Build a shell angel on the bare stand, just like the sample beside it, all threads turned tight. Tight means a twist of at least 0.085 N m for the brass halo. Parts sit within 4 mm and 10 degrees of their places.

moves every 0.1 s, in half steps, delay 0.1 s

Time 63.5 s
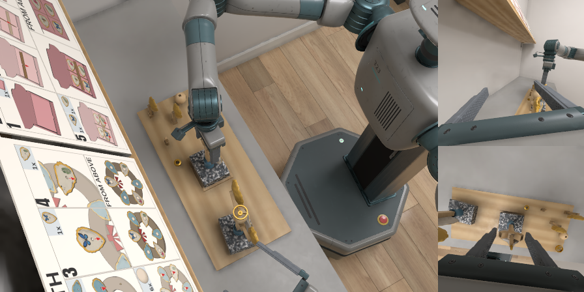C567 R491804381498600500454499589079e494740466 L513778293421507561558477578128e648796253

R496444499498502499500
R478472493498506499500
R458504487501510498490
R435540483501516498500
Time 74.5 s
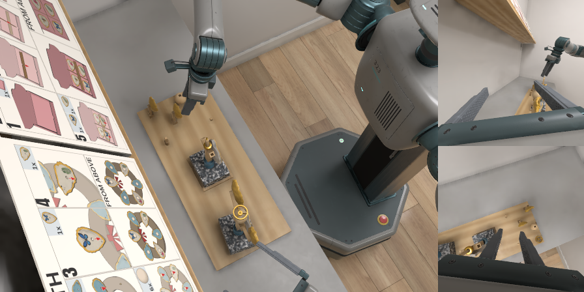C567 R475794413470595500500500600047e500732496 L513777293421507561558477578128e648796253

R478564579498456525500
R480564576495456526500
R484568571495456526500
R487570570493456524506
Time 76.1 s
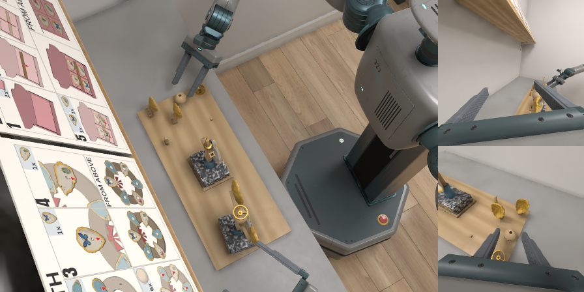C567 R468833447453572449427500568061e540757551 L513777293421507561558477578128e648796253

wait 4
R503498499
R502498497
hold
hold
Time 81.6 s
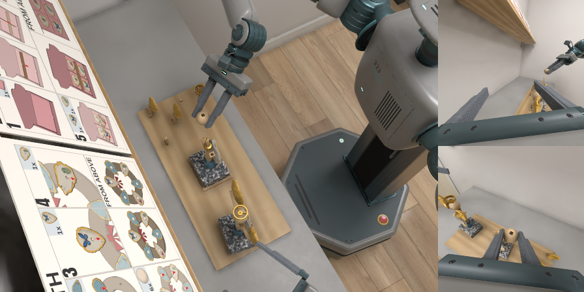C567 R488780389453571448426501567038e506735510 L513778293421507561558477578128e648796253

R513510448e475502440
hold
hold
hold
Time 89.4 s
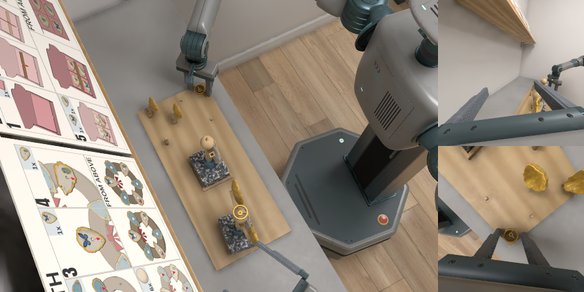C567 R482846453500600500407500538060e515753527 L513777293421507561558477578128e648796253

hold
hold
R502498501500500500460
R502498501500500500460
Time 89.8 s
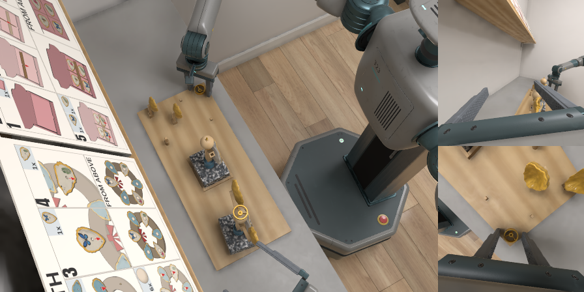C567 R482846453500600500407500537057e515753527 L513777293421507561558477578128e648796253

R502498501500500500460
R500498500500500500490
R500498500500500500490
R502498501500500500490
hold
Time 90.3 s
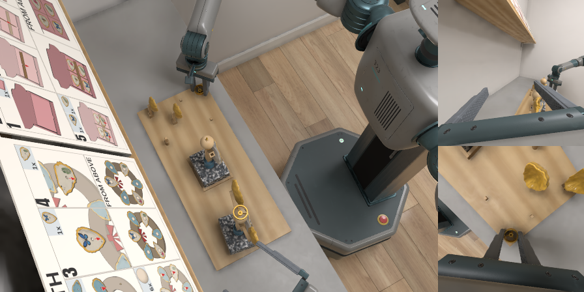C567 R482846453500600500407500538037e515753527 L513777293421507561558477578128e648796253

hold
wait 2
R501482498
R502464497500498500500e497482501
R503446488500492500500e496474495
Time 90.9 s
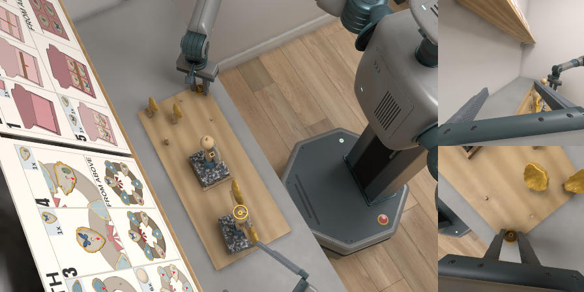C567 R482845453500600500407500537037e515753527 L513777293421507561558477578128e648796253

R506432477500484500500e492468487 Le497498501
R510416461500474500500e484464477
R510398446500466500500e477458466
R511386433500460500500e472448455
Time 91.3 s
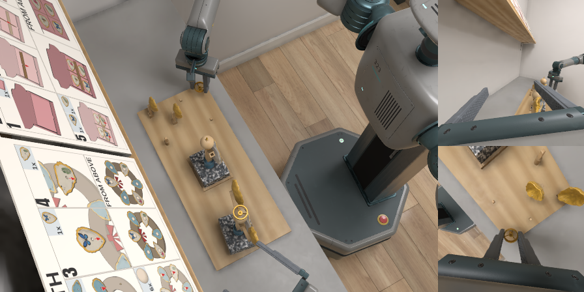C567 R483835449500600500404500529037e514749526 L513777293421507561558477578128e648795253

R512380424500456500500
R514380418500454500500
R515380413500454500500
R515386409500454500500
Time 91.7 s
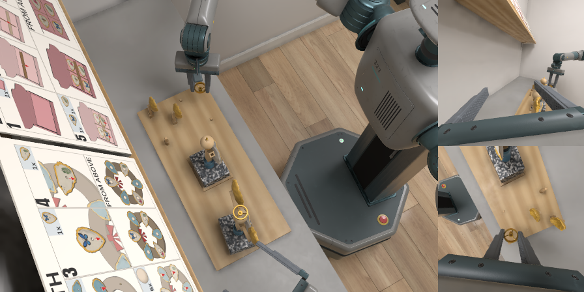C567 R484817437499600500400499507037e510741520 L513777293421507561558477578128e648795253

R514388404500456500500
R515394399501456498500e466436403
R516398393500456500500
R517406389500454500500
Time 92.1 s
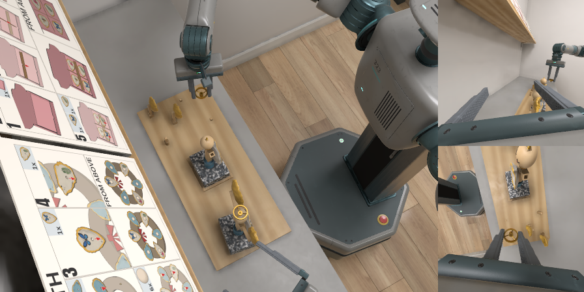C567 R486800423500600500401500483037e505732508 L513777293421507561558477578128e648795253

R519414382500454500500
R517424377500454500500
R516436371500456500500
R516452371499456502500
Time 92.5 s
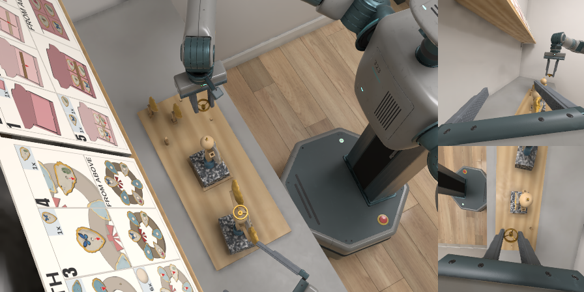C567 R489787404500600501408500460037e501724491 L513777293421507561558477578128e648795253

R516468376499460502500e487480376
R514486396499468502500
R510498420499478502500
R506504451
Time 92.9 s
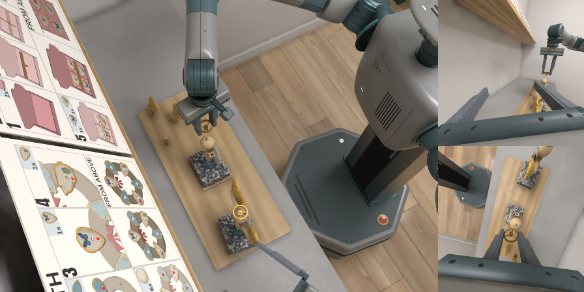C567 R491783386500600501419500442037e499720472 L513778292421507561558477578128e648795253

hold
hold
hold
hold
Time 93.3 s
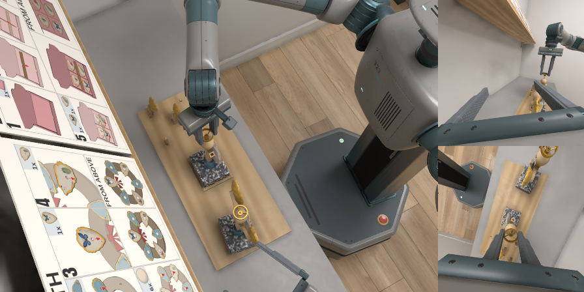C567 R491783381499600500421500439037e498720466 L513778293421507561558477578128e648795253

hold
R503500502498498499500
R502504504
R502506504
R501510506
R502510504
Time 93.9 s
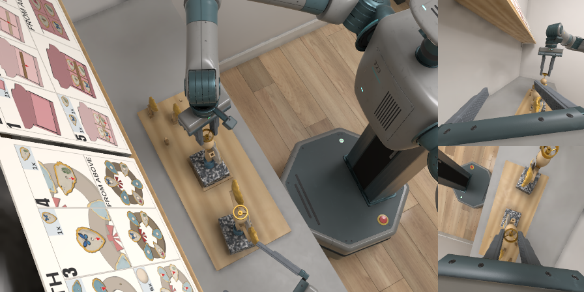C567 R491784381500600500421500438037e498721466 L513778293421507561558477578128e648795253

R502512504
R502510504
R502512501
R502508501
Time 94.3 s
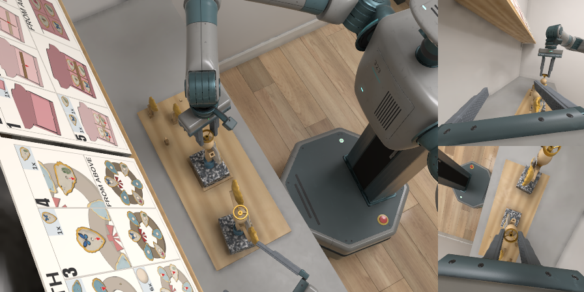C567 R491786381500600500421500438037e498722466 L513777293421507561558477578128e648795253

hold
hold
hold
R502500501500500500504
hold
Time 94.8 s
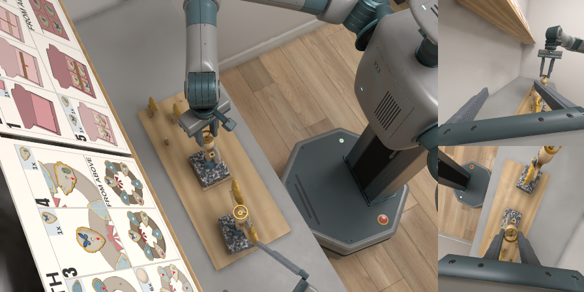C567 R491787381500600500421500438037e498722466 L513777293421507561558477578128e648795253

R502500501500512500500
R502500501500532500500
R502500501500564500500
R502500501500598500500e505482496
R502500501500626500500
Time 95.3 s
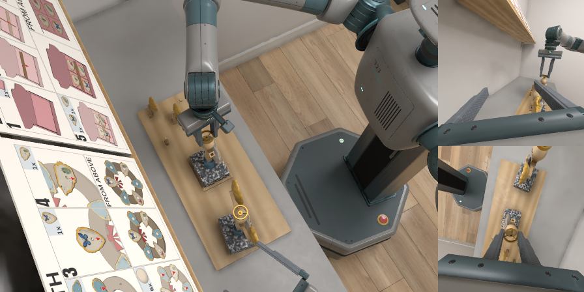C567 R491787381500600500414500449037e498722466 L513777293421507561558477578128e648795253

R502500501500642500500
R502500501500648500500
R502500501500650500500e511470495
R502500501500650500500
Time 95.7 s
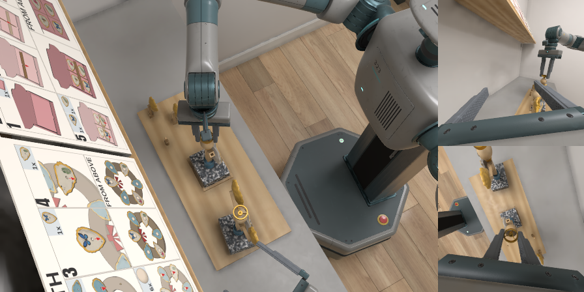C567 R491787381500600500401500515037e499718466 L513777293421507561558477578128e648795253

R502500501500650500500
R502500501500650500500
R502500501500650500500e513466492
R502500501500650500500
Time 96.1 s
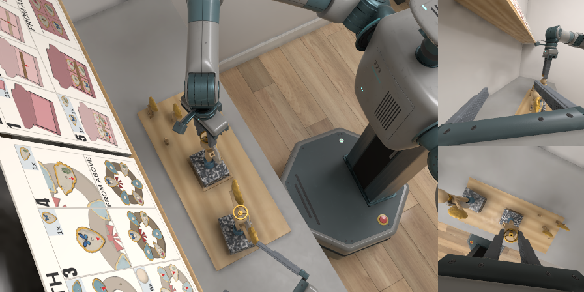C567 R491787381500600500442500581037e501713465 L513777293421507561558477578128e648795253

R502500501500650500500
R502500501500650500500
R502500501500648500500e518460488
R502500501500648500500
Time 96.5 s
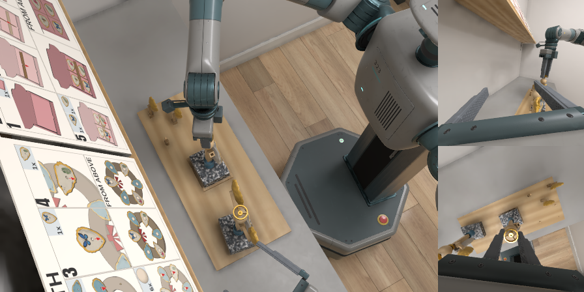C567 R491787381500600500517500599037e503707465 L513777293421507561558477578128e648795253

R502500501500650500500
R502500501500638500500
R502500501500618500500
R502500501500584500500
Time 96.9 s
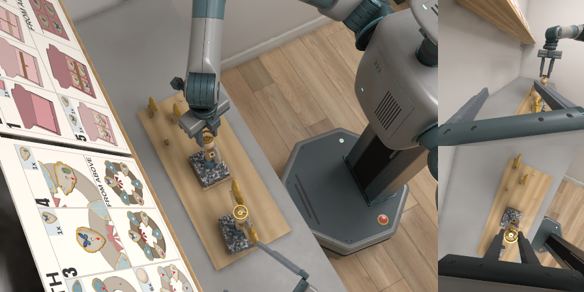C567 R491787381500600500581500558037e506701463 L513777293421507561558477578128e648795253

R502500501500550500500
hold
hold
hold
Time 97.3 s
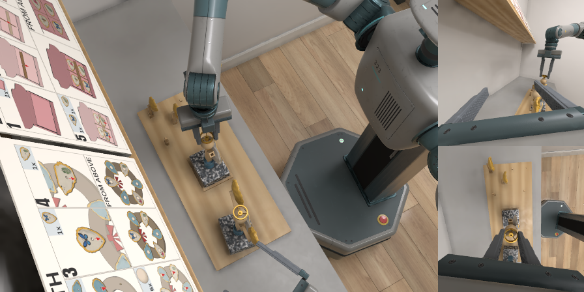C567 R491787381500600500597500525037e508698462 L513777293421507561558477578128e648795253

hold
hold
R501498503500500500500
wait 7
R501498503500500500511
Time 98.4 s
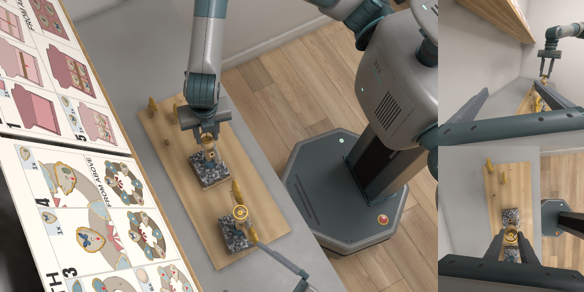C567 R491787381500600500597500524037e508698462 L513777293421507561558477578128e648795253

hold
hold
hold
R503500502500494500500
R503500502500474500500
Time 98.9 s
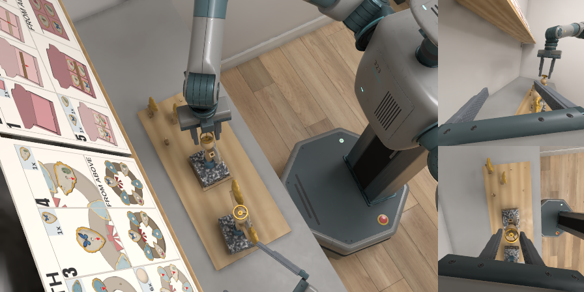C567 R491787381500600500597500524048e508698462 L513778293421507561558477578128e648795253

R503500502500446500500
R502500504500410500500
R501500503500380500500
R502500504500360500500
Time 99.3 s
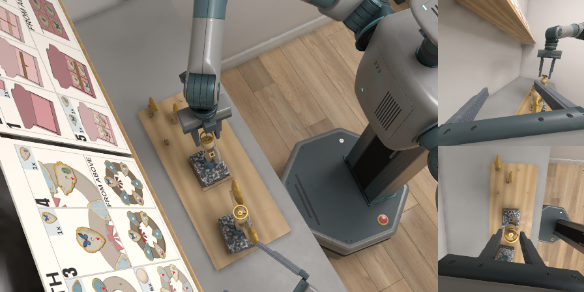C567 R491787381500600500590500544048e507700463 L513778293421507561558477578128e648795253

R501498503497350501500
R501498503498346499500e480542508
R501498503500344500500
R502498501499344502500
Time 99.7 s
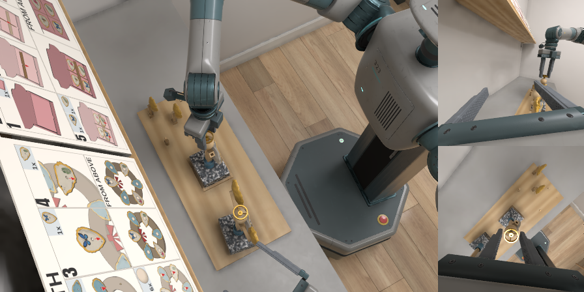C567 R491787381500600500535500594048e503707465 L513778293421507561558477578128e648795253

R503500502499346502500
R502498504500346500500
R502500504500346500500
R501498503500344500500e488534499
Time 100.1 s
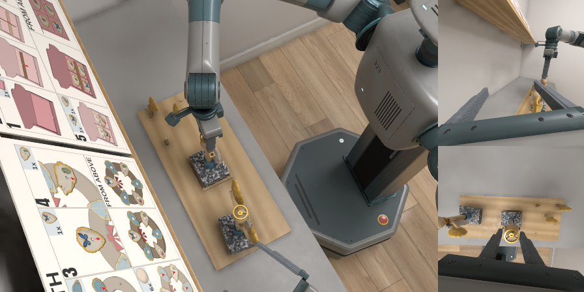C567 R491787381500600500455500589048e501712466 L513778293421507561558477578128e648795253

R501498503498344499500
R502498501498344499500
R501498503500344500500
R501498503500344500500e489534498
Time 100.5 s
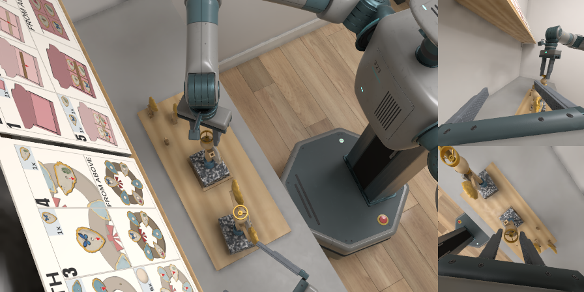C567 R491787381500600500404500528048e499718466 L513778293421507561558477578128e648795253

R502500504500346500500
R502500504500346500500
R503500502500346500500e492528497
R501498503498344499500
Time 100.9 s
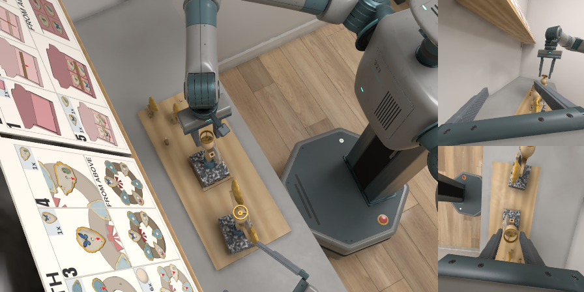C567 R491787381500600500414500449048e498723466 L513777293421507561558477578128e648795253

R501498503500344500500
R501498503500344500500
R501498503499344502500e495522497
R502498504500344500500
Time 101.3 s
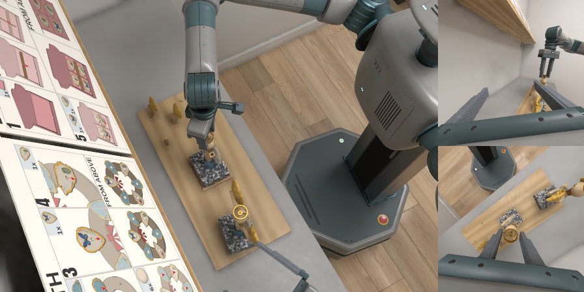C567 R491787381500600500479500402048e496727466 L513778293421507561558477578128e648795253

R502498504500350500500
R503498502500370500500
R502500501500398500500
R502500501500434500500
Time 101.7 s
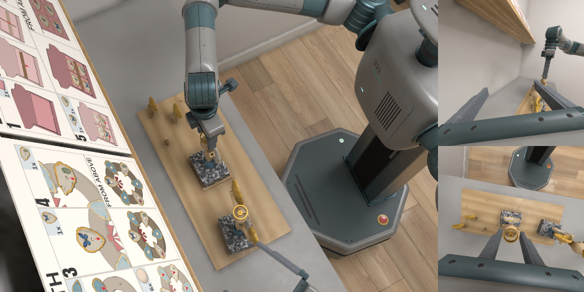C567 R491787381500600500555500417048e496730466 L513777293421507561558477578128e648795253

R501498503
hold
hold
hold
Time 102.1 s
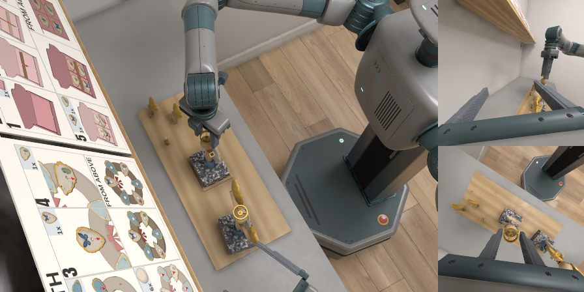C567 R491787381500600500576500436048e496731465 L513778293421507561558477578128e648795253

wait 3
R502498504
hold
hold
R502500504500500500485
hold
hold
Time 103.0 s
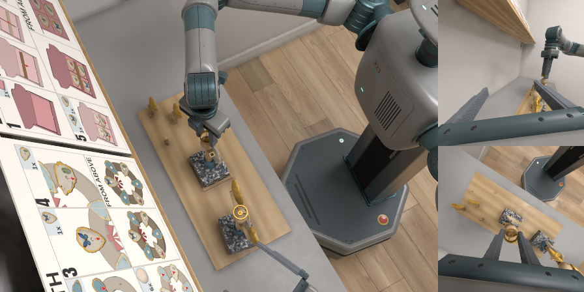C567 R491787381500600500577500436037e496731465 L513777293421507561558477578128e648795253

R502500504500514500500
R502500504500536500494
R502500504500572500500e503486499
R502500504500606500500
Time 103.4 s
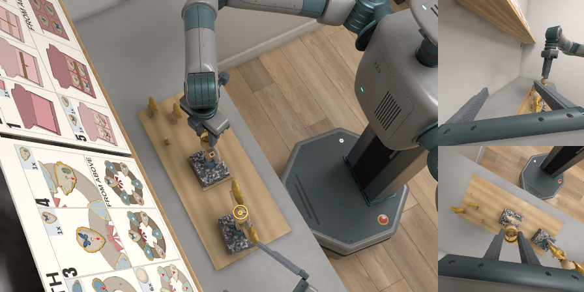C567 R491787381500600500570500429037e496731465 L513778293421507561558477578128e648795253

R502500504500632500500
R502500504500646500500
R502500504500652500500
R502500504500654500500e506476499
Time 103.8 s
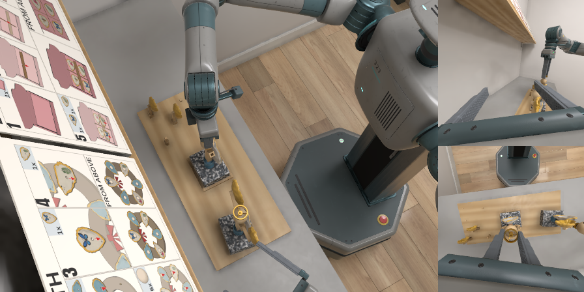C567 R491787381500600500511500401037e496728466 L513778293421507561558477578128e648795253

R502500504500656500500
R502500504500656500500
R502500504500656500500
R502500504500656500500e507474497
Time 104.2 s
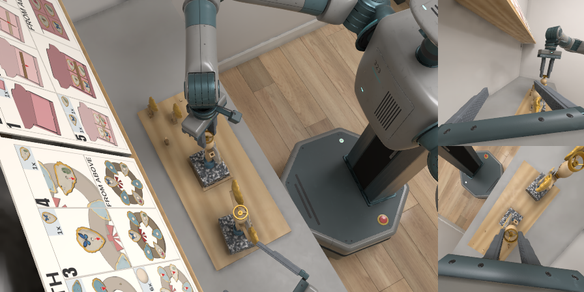C567 R491787381500600500434500424037e497724466 L513778293421507561558477578128e648795253

R502500504500656500500
R502500504500656500500
R502500504500656500500
R502500504501656498500e510470492
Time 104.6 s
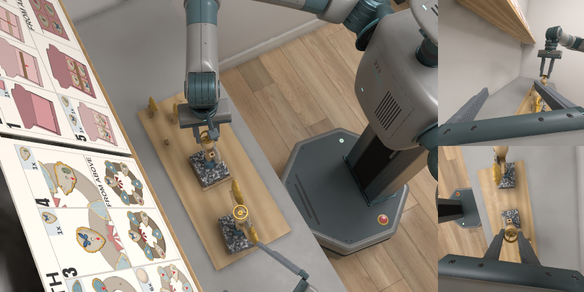C567 R491787381500600500400500497037e498720467 L513778293421507561558477578128e648795253

R502500504501654498500
R502500504501654498500
R502500504500654500500
R502500504500656500500e513466492
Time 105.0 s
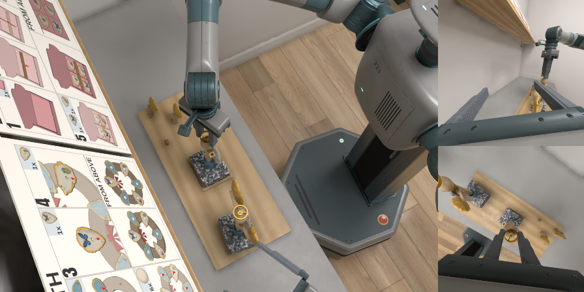C567 R491787381500600500429500571037e500715466 L513778293421507561558477578128e648795253

R502500504500656500500
R502500504500656500500
R502500504500656500500
R502500504501656498500e517460485
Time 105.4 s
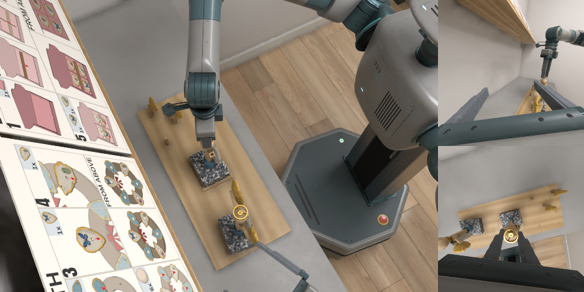C567 R491787381500600500504500600037e502710466 L513778293421507561558477578128e648795253

R502500504501656498500
R502500504501656498500
R502500504500640500500
R502500504500618500500
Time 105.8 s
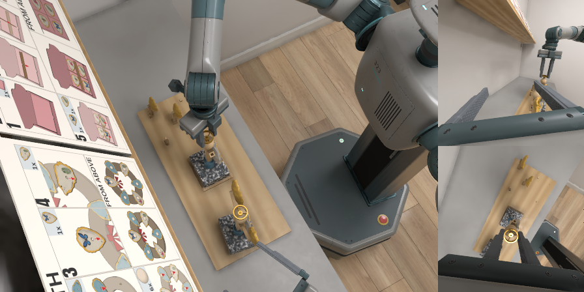C567 R491787381500600499576500565037e505703464 L513777293421507561558477578128e648795253

R502500504500584500500
hold
hold
R502500504501508498500
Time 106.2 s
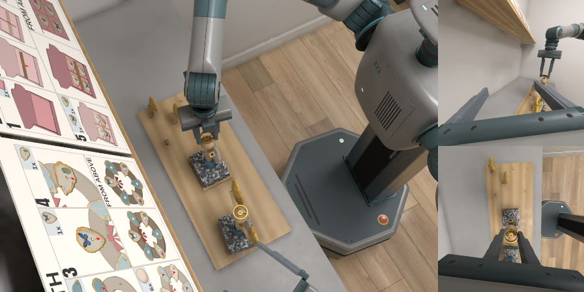C567 R491787381500600499597500526037e507699463 L513778293421507561558477578128e648795253

hold
hold
R502500504500500500511
hold
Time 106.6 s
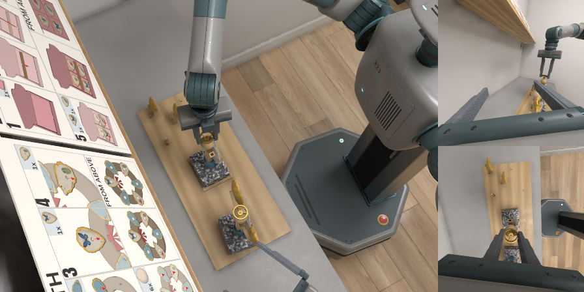C567 R491787381500600500597500524037e507699463 L513778293421507561558477578128e648795253

hold
hold
hold
R502498501500484500500
R502498501500462500500
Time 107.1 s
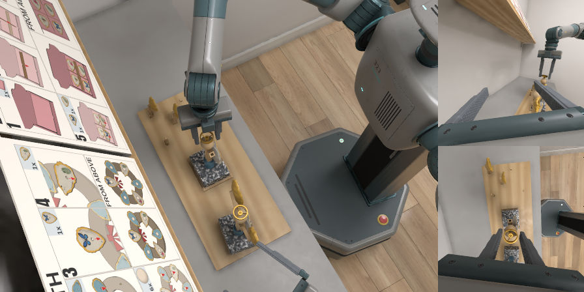C567 R491788381500600500597500524048e507699463 L513777293421507561558477578128e648795253

R502498501500428500500
R501498503500394500500
R501498503500368500500
R501498503500354500500e479542506
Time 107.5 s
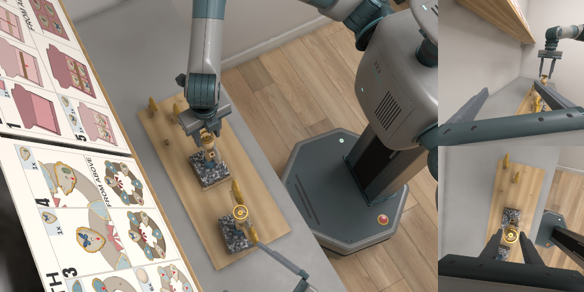C567 R491788381500600500581500558048e506702463 L513778293421507561558477578128e648795253

R502498504500348500500
R502498504500346500500
R503498502500344500500
R501500503498344499500e483540503
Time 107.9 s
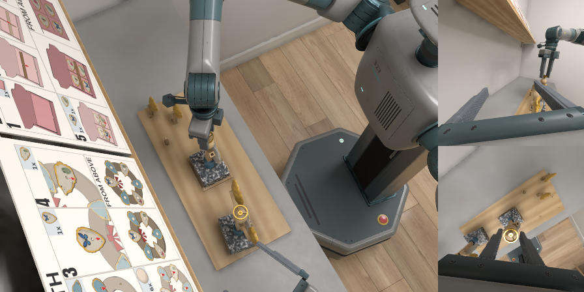C567 R491787381500600500515500599048e503708465 L513777293421507561558477578128e648795253

R501500503498344499500
R501500503498346499500
R502498504499344502500
R501498503499344502500
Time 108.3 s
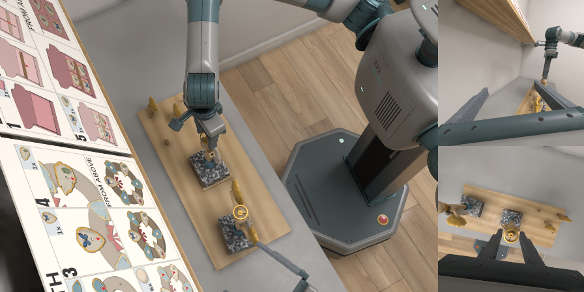C567 R491788381501600500438500578048e500713466 L513777293421507561558477578128e648795253

R502498504499344502500e488534499
R501498503500346500500
R502498501500346500500
R501500503500346500500
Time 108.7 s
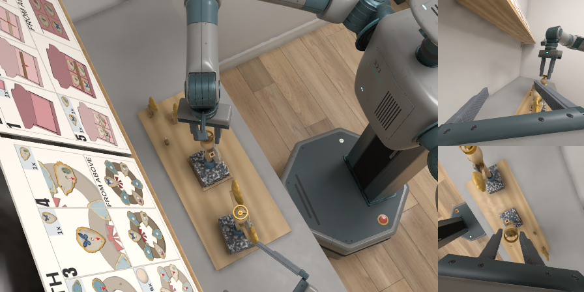C567 R491787381500600500400500507048e499719466 L513777293421507561558477578128e648795253

R501500503500344500500e492528497
R502500504500344500500
R502498504500344500500
R503498502500344500500
